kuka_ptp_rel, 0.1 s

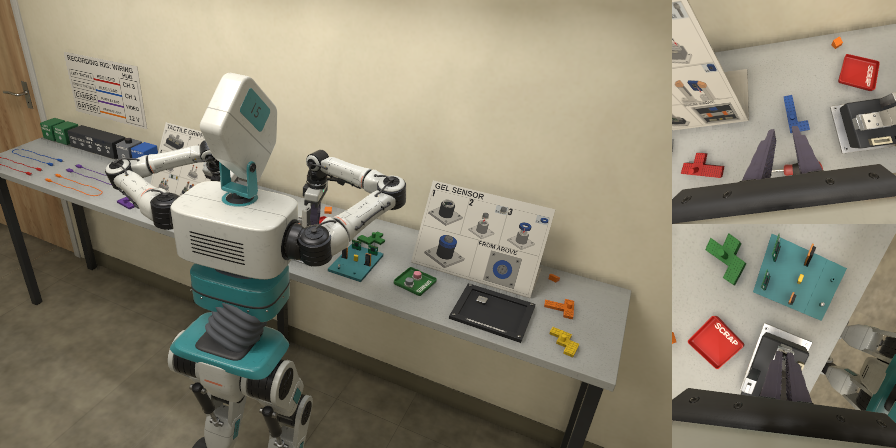R joints 102 29 -92 103 -79 89 158, 428 -78 120, 1 4 -100, -99 -12 -1, 8. L joints 90 67 -75 127 -101 86 52, 460 259 148, 43 -6 -90, -12 -99 0, 30. Torso joints 346. Base. Camera -1180 -765 1178, 80 30 -51, 36 -93 2

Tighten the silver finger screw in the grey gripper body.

R: PTP_REL {A1 -0.03, A2 -0.02, A3 -0.02, A4 -0.09, A5 0.00, A6 -0.01, A7 -0.08}
R: GRIP(22.8)
L: PTP_REL {A1 -0.02, A2 -0.05, A3 -0.03, A4 -0.08, A5 -0.02, A6 -0.02, A7 -0.03}
